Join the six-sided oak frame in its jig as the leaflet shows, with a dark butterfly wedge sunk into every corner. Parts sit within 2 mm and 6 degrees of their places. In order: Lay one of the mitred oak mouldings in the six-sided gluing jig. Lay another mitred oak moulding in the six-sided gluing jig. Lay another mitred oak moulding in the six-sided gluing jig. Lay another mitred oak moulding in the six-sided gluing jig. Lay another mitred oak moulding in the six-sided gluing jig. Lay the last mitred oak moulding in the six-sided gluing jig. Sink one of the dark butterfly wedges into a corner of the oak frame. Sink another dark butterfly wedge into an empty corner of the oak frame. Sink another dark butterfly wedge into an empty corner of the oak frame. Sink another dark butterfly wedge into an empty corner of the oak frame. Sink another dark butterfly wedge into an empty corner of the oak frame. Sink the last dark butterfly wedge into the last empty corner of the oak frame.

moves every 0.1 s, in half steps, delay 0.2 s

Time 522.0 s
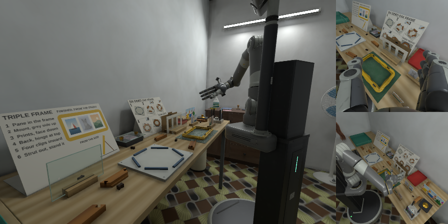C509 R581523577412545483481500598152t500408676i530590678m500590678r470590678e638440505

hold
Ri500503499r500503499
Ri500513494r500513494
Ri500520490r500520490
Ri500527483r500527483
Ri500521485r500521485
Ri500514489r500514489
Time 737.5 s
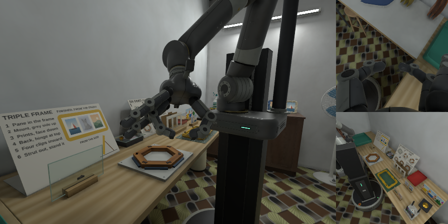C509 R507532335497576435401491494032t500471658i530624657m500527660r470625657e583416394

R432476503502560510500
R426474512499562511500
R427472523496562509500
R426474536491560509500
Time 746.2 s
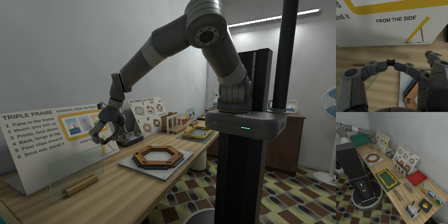C509 R430565420471595507553510584014t500477658i530595676m500515661r470594677e524463360

R537508529525486446500
R548518529522474453500
R555528528513464464500
R559536525494460484500
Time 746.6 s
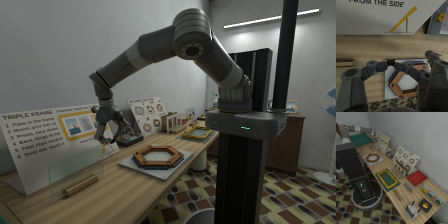C509 R438566426507597523547476585014t500477658i530595676m500515661r470594677e515471363

R558536523479462503500
R551530517473470511500e518430528
R544522514473476510500e505436542
R539516512478482499500
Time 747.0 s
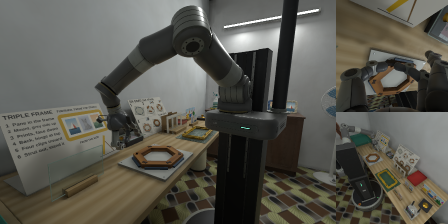C509 R450574431512596524517474595014t500477658i530595676m500515661r470594677e516465365

R537510511486486491500
R529504509497490488500
R520500505501494487500
R510500502
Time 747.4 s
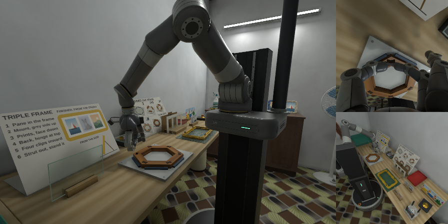C509 R459578434509599510502490599014t500477658i530595676m500515661r470594677e516454373

hold
R499500502501502498500
hold
hold
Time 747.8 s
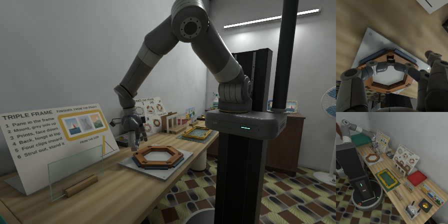C509 R462578434514599510499490599014t500477658i530595676m500515661r470594677e516455374

R500500500
R503504499
R504510500
R502510501
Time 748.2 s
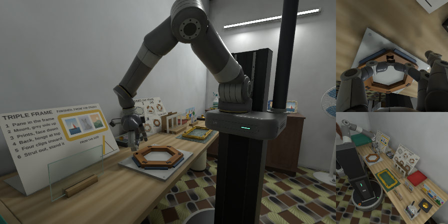C509 R462578434514598511500489599014t500477658i530595676m500515661r470594677e515455374

R500510500
R500512500
R500512500
R500510500
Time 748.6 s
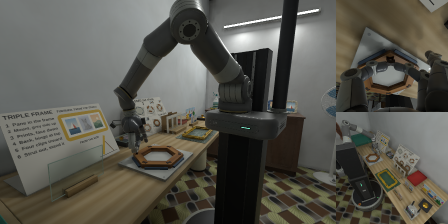C509 R462580435514598511500489599014t500477658i530595676m500515661r470594677e514456373

R500508500
R500506500
R500506500
R500506500
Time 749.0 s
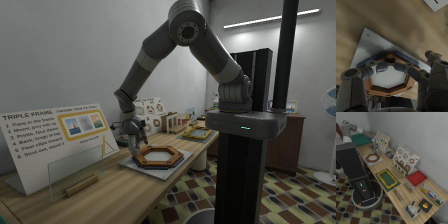C509 R462582434515598511500489599014t500477658i530595676m500515661r470594677e513458373

R500508500m500493496
R500512500t500505498m500491496
R500514500m500490496
R500498500t500506498m500490496
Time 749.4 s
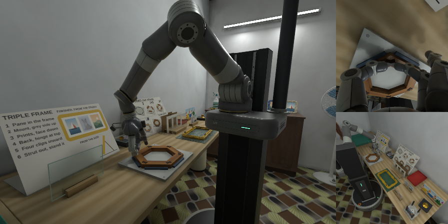C509 R462583435514598511500489599015t500478658i530595676m500515660r470594677e513458373

hold
hold
hold
hold
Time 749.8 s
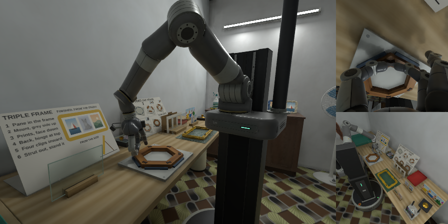C509 R462583435514598511500489599014t500477658i530595676m500515661r470594677e513458374

hold
R503502499
R503504499500498500500
R503506499t500505498m500492496
R503508499
R503512499m500491496
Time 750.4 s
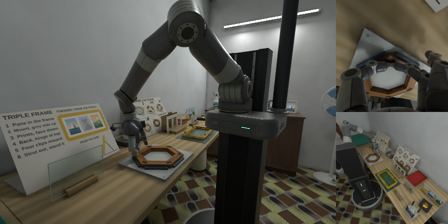C509 R462583434514598511499489599014t500477658i530595676m500515661r470594677e513458374

R504512500
R500498500t500506498m500490496
hold
Rm500490495
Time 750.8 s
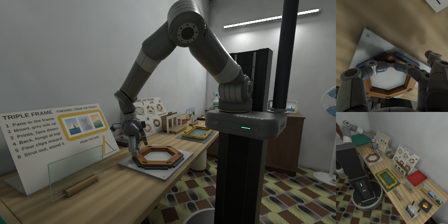C509 R462583434514598511499489599015t500477658i530595676m500515660r470594677e513458374

hold
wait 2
R503496499
R503490499499500502500t500505498m500491496
R502486501m500492496
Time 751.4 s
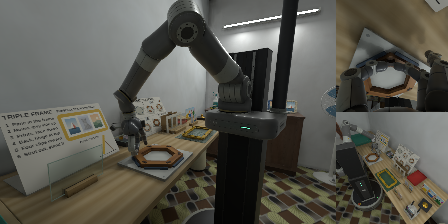C509 R462583434514598511499489599014t500477658i530595676m500515660r470594677e513458374

R502486501
R500486500t500505497m500493496
R500486500m500493497
Rt500504498m500494497
